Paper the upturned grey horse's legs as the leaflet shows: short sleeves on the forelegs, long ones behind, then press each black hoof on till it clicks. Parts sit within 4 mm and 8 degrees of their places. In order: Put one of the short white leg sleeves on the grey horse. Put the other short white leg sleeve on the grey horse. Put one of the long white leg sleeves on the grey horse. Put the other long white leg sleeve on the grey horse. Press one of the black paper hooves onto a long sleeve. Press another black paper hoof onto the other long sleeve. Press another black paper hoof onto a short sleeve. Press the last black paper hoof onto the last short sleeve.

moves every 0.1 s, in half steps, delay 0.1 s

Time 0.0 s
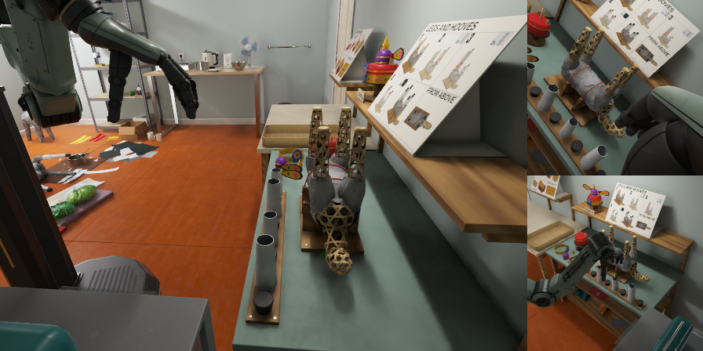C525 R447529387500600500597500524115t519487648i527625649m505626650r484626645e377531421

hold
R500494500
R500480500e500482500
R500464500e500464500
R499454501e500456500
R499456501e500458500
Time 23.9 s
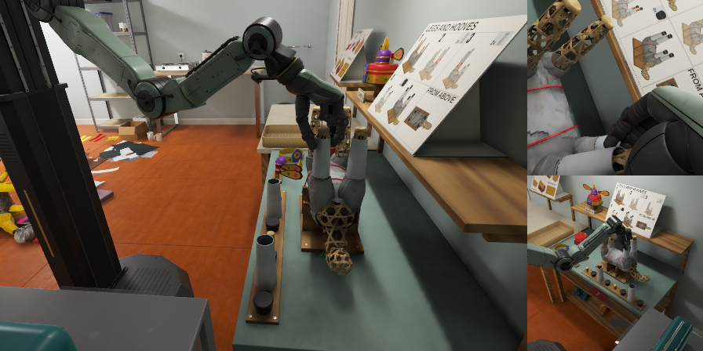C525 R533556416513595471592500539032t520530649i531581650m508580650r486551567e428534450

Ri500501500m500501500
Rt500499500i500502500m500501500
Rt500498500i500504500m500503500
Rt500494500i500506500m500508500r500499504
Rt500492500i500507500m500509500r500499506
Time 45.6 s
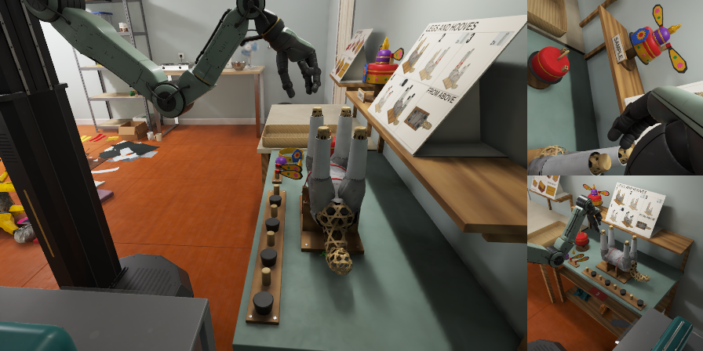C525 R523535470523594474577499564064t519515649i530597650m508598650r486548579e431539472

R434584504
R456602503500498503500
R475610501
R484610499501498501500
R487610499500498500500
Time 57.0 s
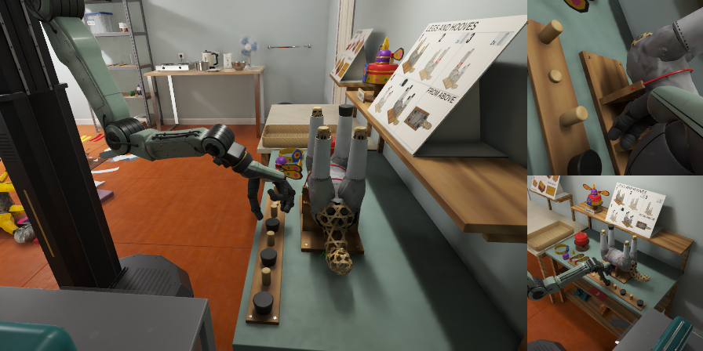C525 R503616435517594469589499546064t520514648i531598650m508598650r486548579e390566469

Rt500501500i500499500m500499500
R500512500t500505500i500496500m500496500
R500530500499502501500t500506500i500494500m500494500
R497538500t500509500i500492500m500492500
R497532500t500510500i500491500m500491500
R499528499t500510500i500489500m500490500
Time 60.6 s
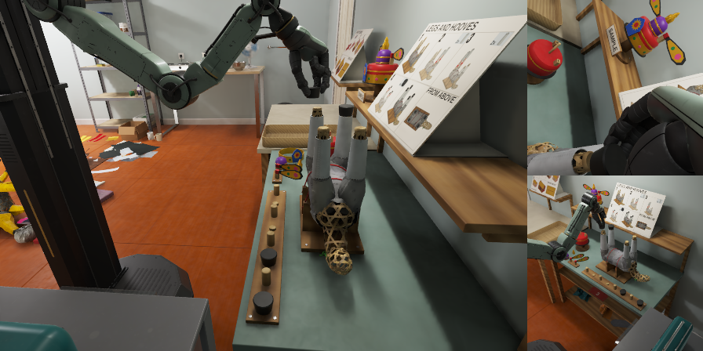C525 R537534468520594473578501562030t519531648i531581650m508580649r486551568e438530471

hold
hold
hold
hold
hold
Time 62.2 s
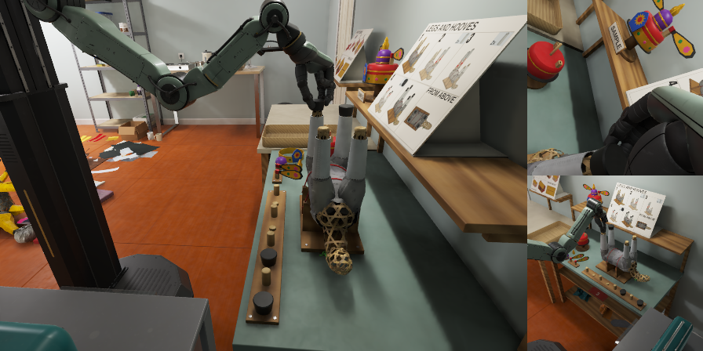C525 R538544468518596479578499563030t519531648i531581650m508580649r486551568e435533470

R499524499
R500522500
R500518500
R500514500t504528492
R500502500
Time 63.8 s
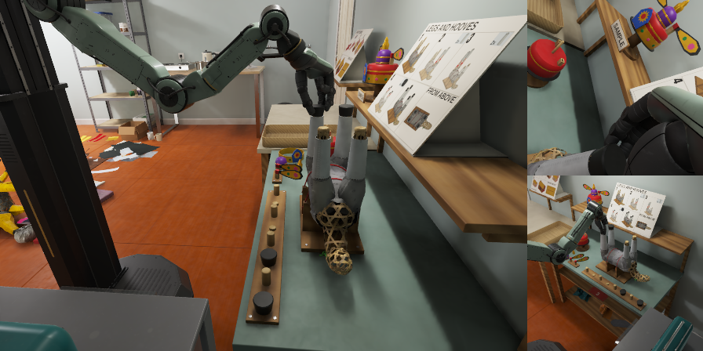C525 R538547468519596479578498563035t519528649i531583650m508581650r486551568e434535470

R497464500t500500499i500501500
R490442496500502500500t500499500i500503500m500502500
R478434488499504501500t500495500i500506500m500507500r500499503
R452456472497508500500t500491501i500508500m500510500r500498507
R426488456497514500500t500490500i500510500m500511500r500497508
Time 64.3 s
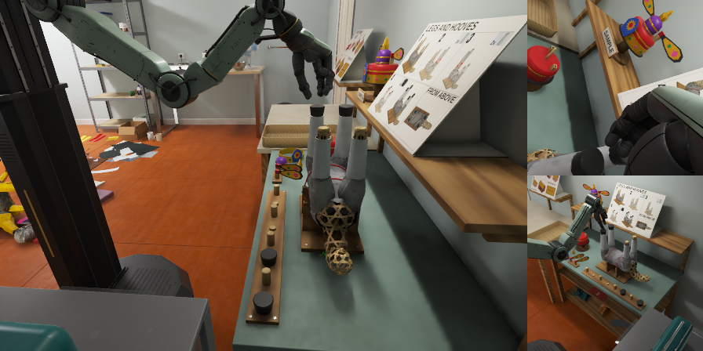C525 R535534466519596478579498561043t519525649i531588650m508586650r486551569e437531469

R414512448499516501500t500491500i500508500m500509500r500498508
R414524443499518501500
R425542437496518502500r500500503
R441556432496516502500
R456570430497512503500
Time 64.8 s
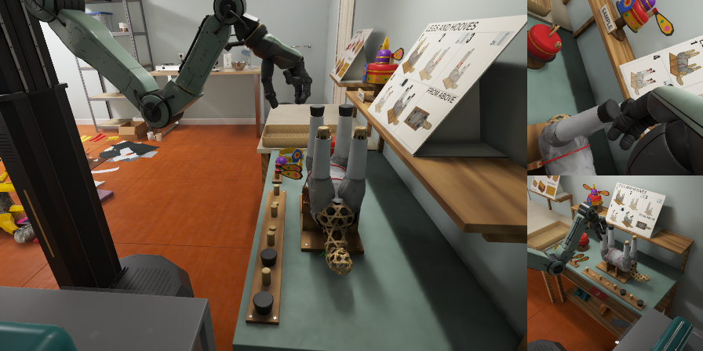C525 R513540450516595473588498548064t519515649i531597650m508597650r486548579e424544464

R470578429499512501500r500500501
R480582430499512501500
R484582431497510500500
R486580433497510500500
R486582433497510500500
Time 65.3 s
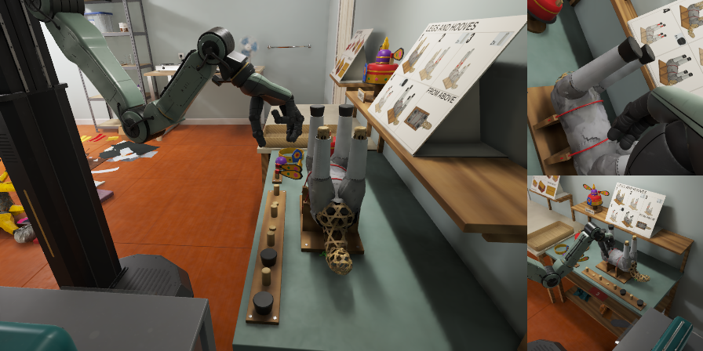C525 R506561431513595471592499538064t519514649i531597650m508597650r486548580e410554460

R486582433496510499500
R484582431496510499500
R484580431497510500500
R486580433499510499500
R487584437497510497500
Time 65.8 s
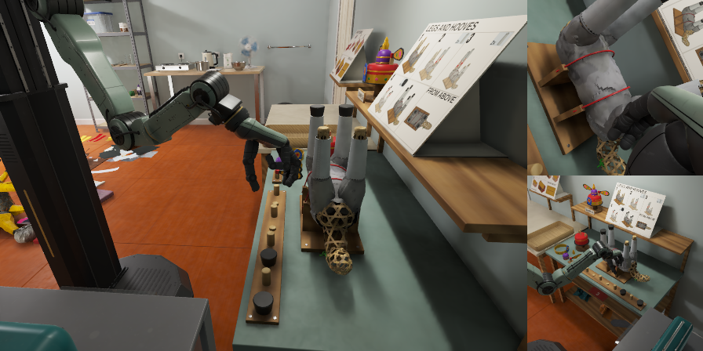C525 R502583412510594468596500529064t519514649i531597650m508597650r486548580e401559458

R488588442496508499500
R491594456497506500500
R495596471499504499500
R498586485
R498566496
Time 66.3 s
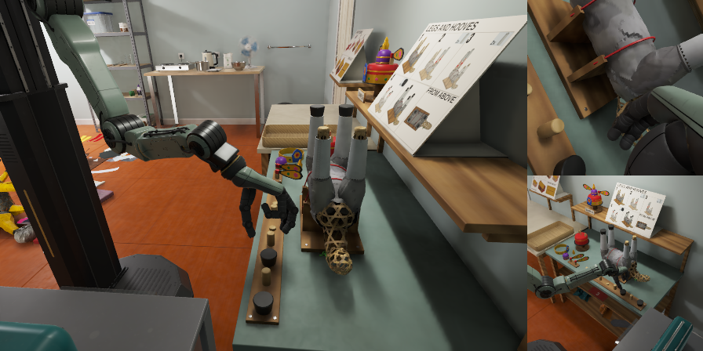C525 R500608399508594466597500523064t519514649i531597650m508597650r486548580e397560455

R499536501
R500512503499500499500
hold
hold
hold
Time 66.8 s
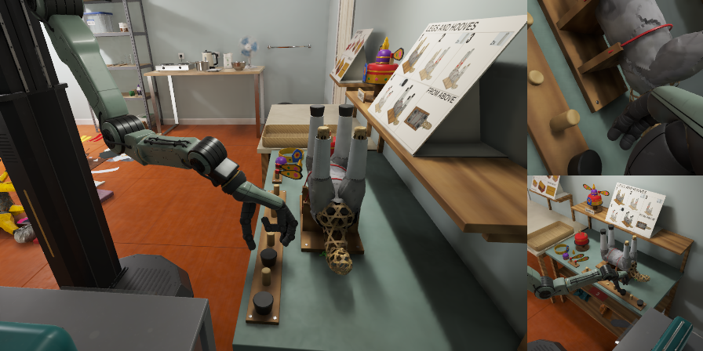C525 R500615399508594466597500523064t519514649i531597650m508597650r486548580e396561456

hold
hold
R500498500
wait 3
R500518500t500504500i500496500m500496500
R499536501t500507500i500493500m500493500
R499540501t500510500i500490500m500490500
R500532500t500511500i500489500m500489500
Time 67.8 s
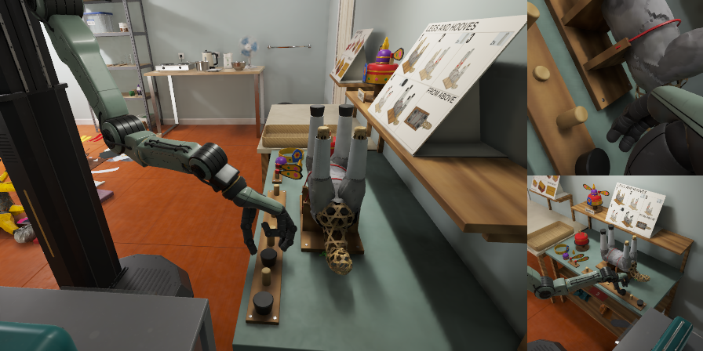C525 R500620399508594466597500523055t519519649i531593650m508592650r486548580e396561456

R499528499t500510500i500489500m500489500
R499524499t500510500i500494500m500495500
R499514501t500498500i500498500m500499500
Rt501508498i499495498m500495498r500500498
R500502500t502518495i498489497m500490496r500500496
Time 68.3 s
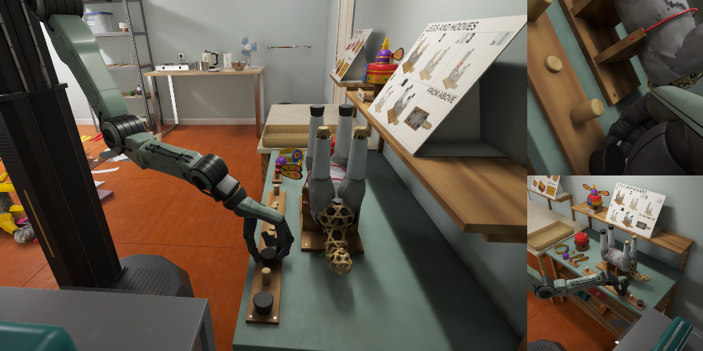C525 R500626399508594466597500523036t519527649i531582650m508582650r486548580e396561456

Rt502517496i499491498m500492497
R500494500t502518495i499491497m500493497r500500496
R500468500r500500497
R500438500t502519495i498488497m500491497r500500497
R501412501t502520495i498487497m500490497r500501497
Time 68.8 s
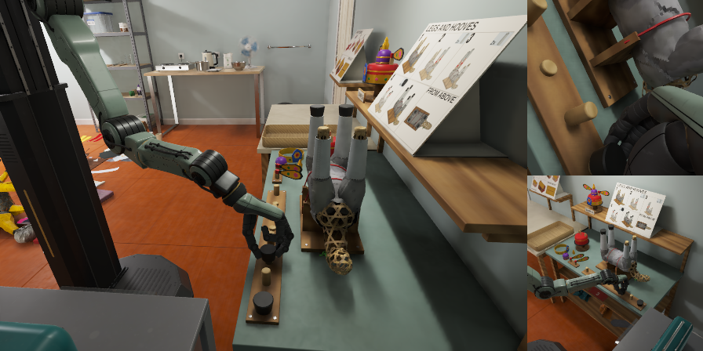C525 R500621399509594466597500523031t520530648i531581649m508580649r486548574e396561456

R502398504t502523494i498486497m500489497r500501497
R505392507t502526492i498484496m499488496r500501497
R507392510500498500500t502528492m499487496r500501497
R511392515r500501497
R512392519500496503500r500501498
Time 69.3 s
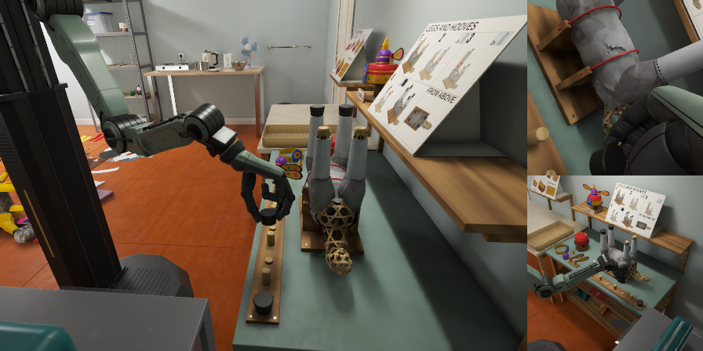C525 R501590401510593465597499524030t519530648i531580650m508579649r486550569e398559455

R514392521500496503500
R514394521501496501500m500488495r500502499
R515394522501496501500
R515392522501496501500
R515392522500494500500
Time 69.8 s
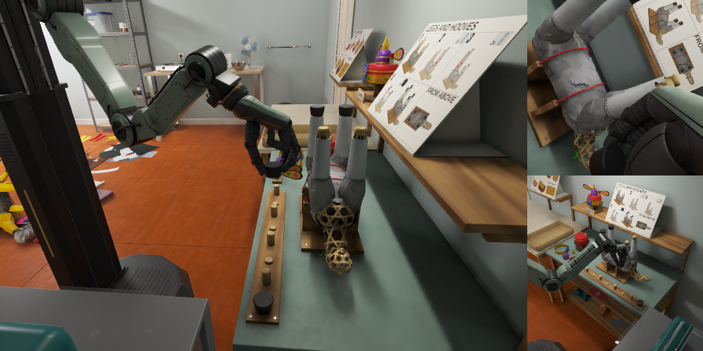C525 R504564407510593466596500528030t519530648i531580650m508579649r486552567e406554452

R518394522500494500500
R532400521501496501500
R550410519501494501500
R576434515500492500500
R592458509500494500500
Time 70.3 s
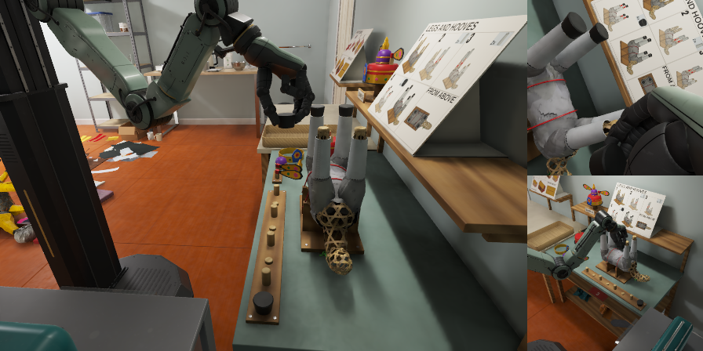C525 R514538412512593466594500533030t519530648i531580650m508579649r486552567e421541448

R598480506500494500500
R598492503500494497500
R592498503500494497500
R585500502500494497500
R579500502500494497500
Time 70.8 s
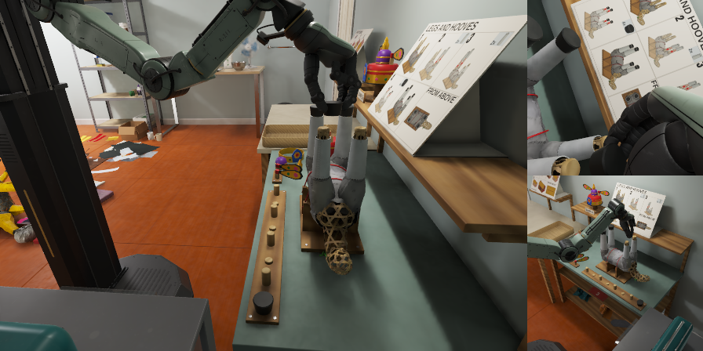C525 R540534414513594468592501538030t519530648i531580650m508579649r486552567e437521447

R569500501
R555500499498496496500
R528500499
hold
R500502500
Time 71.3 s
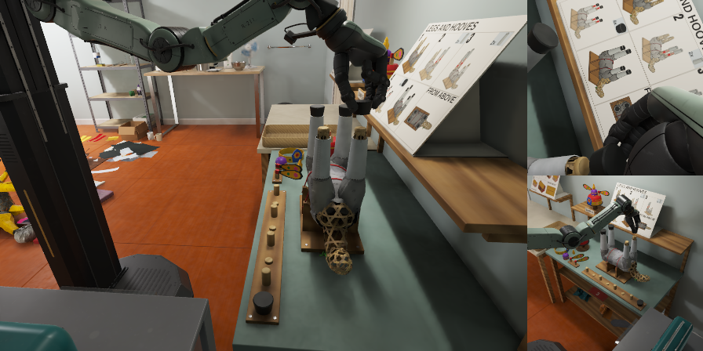C525 R554534414514594468591501541030t519530648i531580650m508579649r486552567e445505447

hold
R500506500501500499500
R503522497507500501500
R504536496513500504500
R503534494511500502500
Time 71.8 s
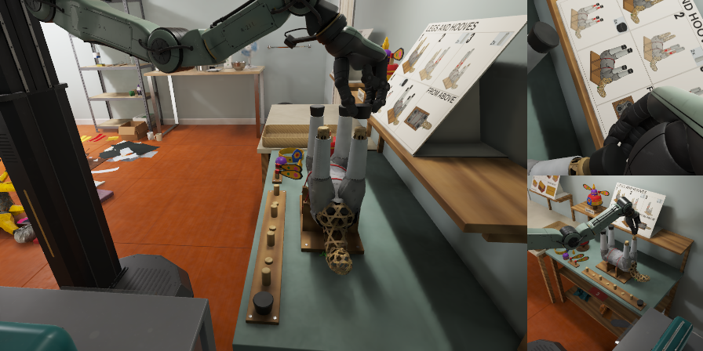C525 R554537414514595471591499541030t519530648i531580650m508579649r486552567e444505446

R501528496506500500500
R500526500
R499524501
R500524500
R500524500
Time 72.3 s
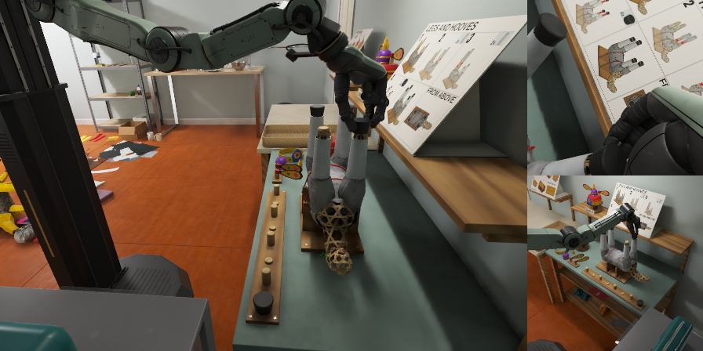C525 R554545414513596475591498541031t519530648i531580650m508579649r486552567e444504445

R500524500
R500522500
hold
R501514501
R500502500
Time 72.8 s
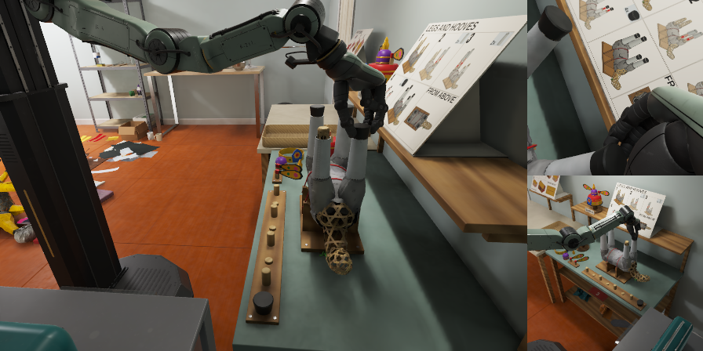C525 R555548413514596475591497541031t518530648i531580650m508579649r486552567e444506445

R500492500
R500492500
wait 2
R500494500t502519495i499490497m499492497
R499496501t500505499i500498499m500498499
R499498501t500499500i500501500m500501500
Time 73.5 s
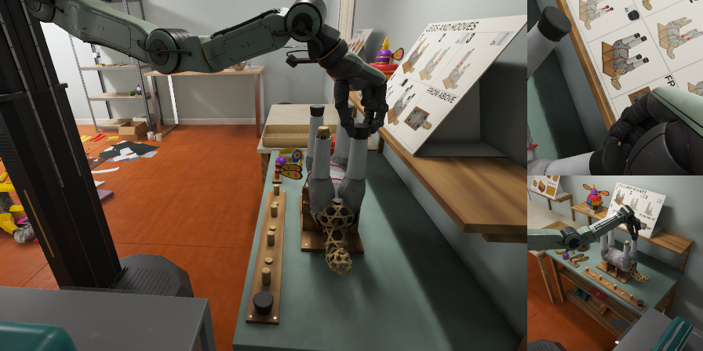C525 R555547413513596475591498541031t519530648i531581650m508579649r486552567e444505445

hold
R499486501i499500500
R499468501t500499500i500501500m500501500
R493442499t500497500i500503500m500503500
R483428498500502500500t500494500i500507500m500508500r500498504
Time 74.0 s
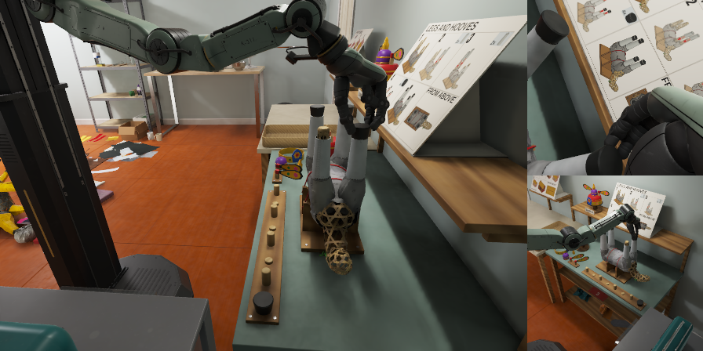C525 R555544414514596475591498541038t519526649i531584650m508582650r486552567e444505445

R464452494499504501500t500492500i500510500m500511500r500497508
R447482489499504501500t500490500i500511500m500512500r500497509
R439498487499506501500i500508500m500509500r500498507
R429502486500506503500t501496500r500499505
R419508485500508503500
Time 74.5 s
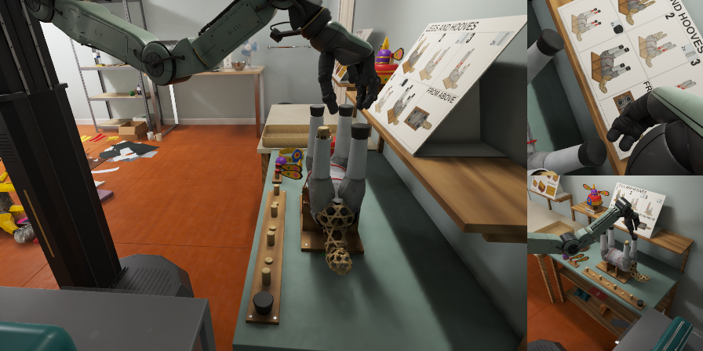C525 R544533411513595473592498538061t519516648i531596650m508596650r486549576e439514444

R410510483499508501500
R402512480499508501500
R401522474497510503500
R405534467497512503500
R418550460499512504500
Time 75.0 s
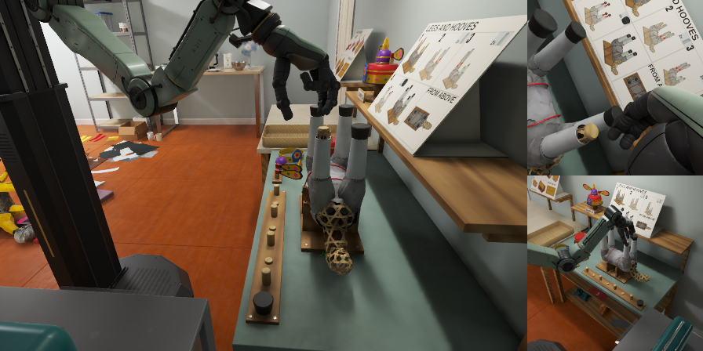C525 R519535406512595470595498531064t520515648i531598650m508598650r486548579e426533443

R437568450499510504500
R458580445497510503500
R475586444499510501500
R484590444497510500500
R485588443497510500500
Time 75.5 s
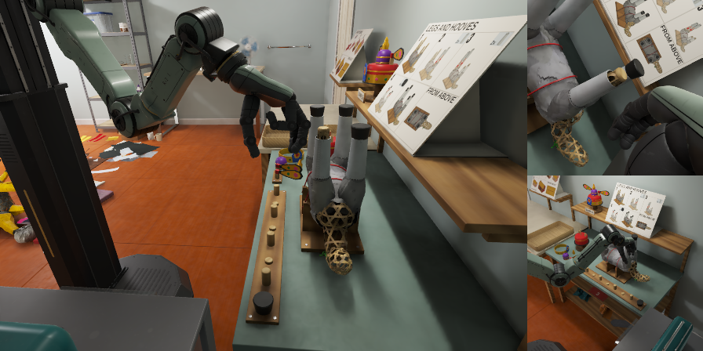C525 R504554393508594468598499522064t520515648i531598650m508598650r486548579e413545442

R486588444497508500500
R485588443496508499500
R486590444496510499500
R486588444496510499500
R488588445496508499500
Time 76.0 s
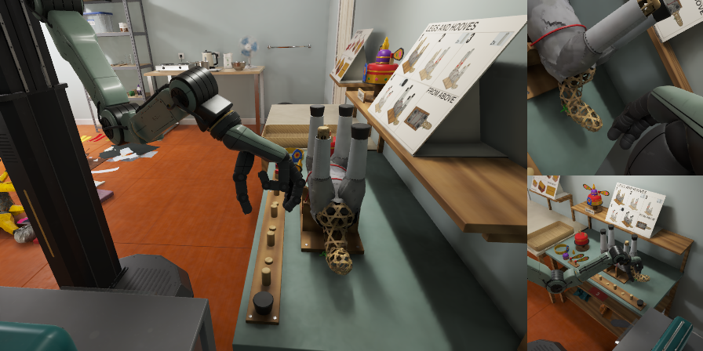C525 R500578377505594465599500513064t520515648i531598650m508598650r486548579e406549441

R488592448496508499500
R490596458499506499500
R495598471499504499500
R496590483
R498576493
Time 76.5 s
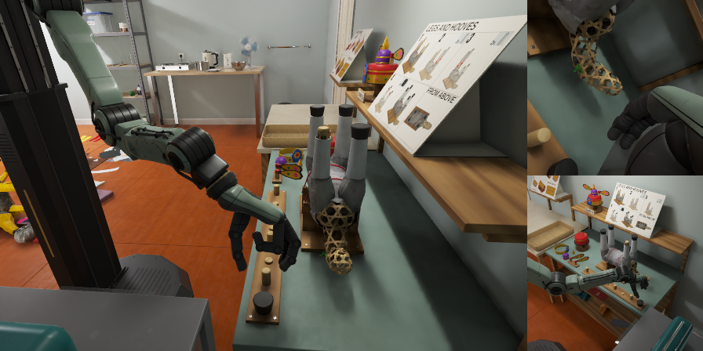C525 R497604364502593464600500506064t520515648i531598650m508598650r486548579e404549438

R500552500499502499500
R500522503
R500504503499500499500
hold
hold
